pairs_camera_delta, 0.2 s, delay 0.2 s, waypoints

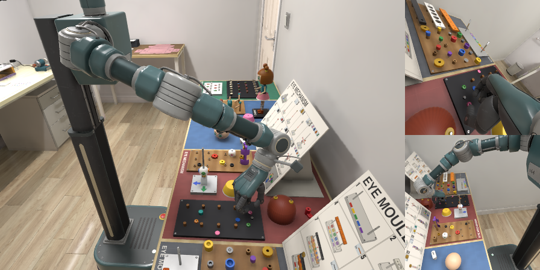R 147 229 767, 9 89 45, -85 30 -44, 10, tips 18 29 107, 18 64 108, 6 43 74, -10 40 66, -22 39 59. Base. Camera 615, -4 -85 -52

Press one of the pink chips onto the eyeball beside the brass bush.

position x=+0 y=+8 z=+6 rotation rx=+0.1 ry=+0.7 rz=-0.2 grip=+1 thumb thumb_x=-1 thumb_y=+0 thumb_z=+0 index index_x=+0 index_y=+0 index_z=+1 middle middle_x=+0 middle_y=+1 middle_z=-1 ring ring_x=+0 ring_y=-1 ring_z=-1 little little_x=+0 little_y=+0 little_z=+0 | base forward=+0 left=+0 turn_left=+0.0
